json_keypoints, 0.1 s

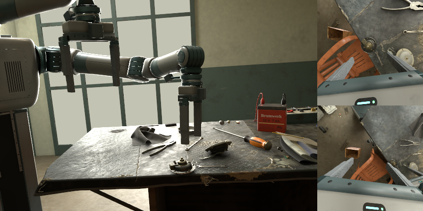R 673 114 313, 0 0 -100, 0 100 0, 128. L 782 383 115, 5 -11 -99, -40 91 -12, 128. Camera 1316 -231 370, -73 66 -18, 67 74 -7
{"right": {"points": [673.4, 113.9, 432.9, 673.1, 39.6, 313.1, 673.2, 187.6, 312.7]}, "left": {"points": [775.7, 395.9, 233.9, 752.7, 450.0, 105.7, 811.2, 315.3, 123.8]}}

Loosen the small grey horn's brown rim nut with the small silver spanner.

{"right": {"points": [673.1, 113.7, 432.8, 672.9, 39.5, 312.9, 672.9, 187.5, 312.6]}, "left": {"points": [786.5, 406.0, 246.0, 757.1, 466.2, 122.0, 826.3, 335.6, 130.5]}}
